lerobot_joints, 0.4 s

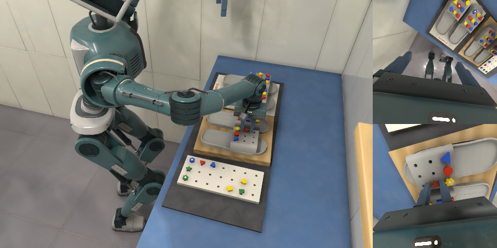R joints 103 41 -113 82 -78 77 -33, 534 -255 94, 0 0 -100, -95 32 0, 23. L joints 141 23 -125 72 -44 97 -143, 485 168 383, 0 0 -100, 0 -100 0, 110. Torso joints 343. Base. Camera 242 -1096 971, 5 71 -70, 100 -9 -1
{"right_j1.pos": 103.2, "right_j2.pos": 41.2, "right_j3.pos": -113.4, "right_j4.pos": 82.4, "right_j5.pos": -77.9, "right_j6.pos": 77.2, "right_j7.pos": -33.4, "right_grip.pos": 21, "left_j1.pos": 141.4, "left_j2.pos": 23.0, "left_j3.pos": -124.6, "left_j4.pos": 71.8, "left_j5.pos": -43.8, "left_j6.pos": 97.3, "left_j7.pos": -142.9, "left_grip.pos": 100, "t1.pos": 342.5, "forward.pos": 0.0, "left.pos": 0.0, "turn_left.pos": 0.0}

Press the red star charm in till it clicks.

{"right_j1.pos": 104.1, "right_j2.pos": 41.5, "right_j3.pos": -112.9, "right_j4.pos": 82.8, "right_j5.pos": -77.5, "right_j6.pos": 78.3, "right_j7.pos": -33.3, "right_grip.pos": 21, "left_j1.pos": 141.4, "left_j2.pos": 23.0, "left_j3.pos": -124.6, "left_j4.pos": 71.8, "left_j5.pos": -43.8, "left_j6.pos": 97.3, "left_j7.pos": -142.9, "left_grip.pos": 100, "t1.pos": 342.6, "forward.pos": 0.0, "left.pos": 0.0, "turn_left.pos": 0.0}
